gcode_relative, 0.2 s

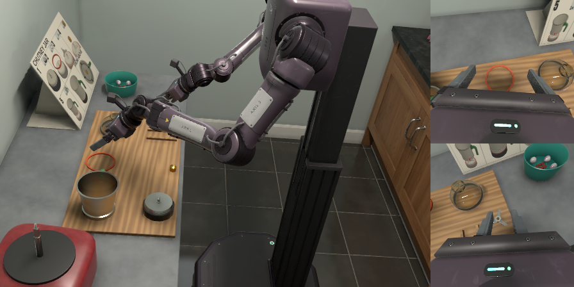R 445 -288 94, 72 -15 -67, -26 -96 -6, 37. L 605 -5 122, 67 -19 -72, -27 -96 0, 110. Base. Camera 364 1357 1148, -7 -80 -60, -99 1 10

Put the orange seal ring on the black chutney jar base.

T1 G91 G1 X9.0 Y12.7 Z-11.0 A-1.1 B3.2 C-5.2 S34.4
T2 G91 G1 X0.7 Y0.8 Z-29.3
